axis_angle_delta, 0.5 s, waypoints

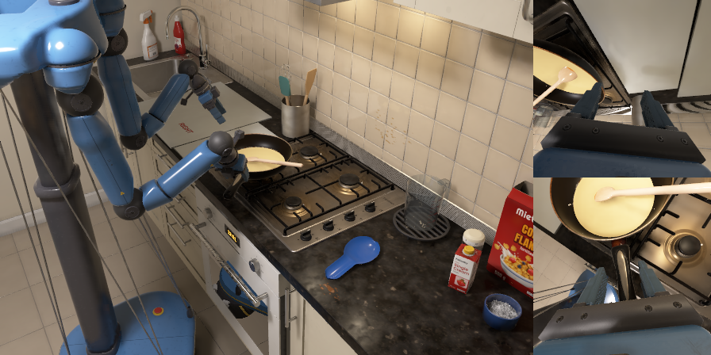R 460 -2 136, 18 51 -84, 94 -34 -1, 56. L 415 386 168, 49 -2 -87, 4 100 0, 70. Base. Camera 458 -1449 1066, 6 84 -55, 100 -8 -2

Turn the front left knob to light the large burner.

right position: 1.1 3.0 -4.6; rotation: -0.16 -0.49 0.86 0.8
left position: 0.0 0.0 0.0
base: 0.0 0.0 0.0
